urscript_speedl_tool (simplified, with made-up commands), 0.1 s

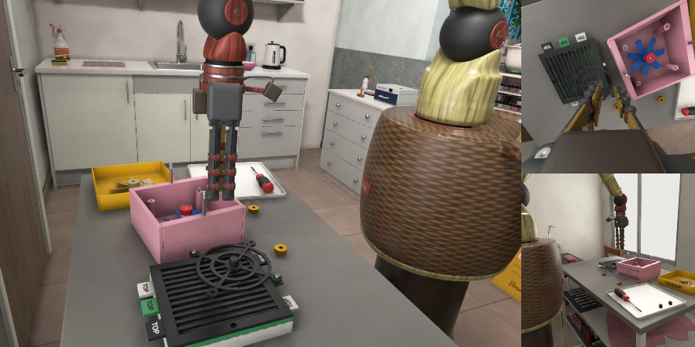R -52 263 588, 0 100 0, -19 0 98, 27. Camera 434, 3 37 93, 100 -7 0

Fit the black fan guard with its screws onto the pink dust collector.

speedl(in_tool([-0.041, -0.136, 0.031, 0.01, 0.00, -1.26]), a=5)
rq_move(203)
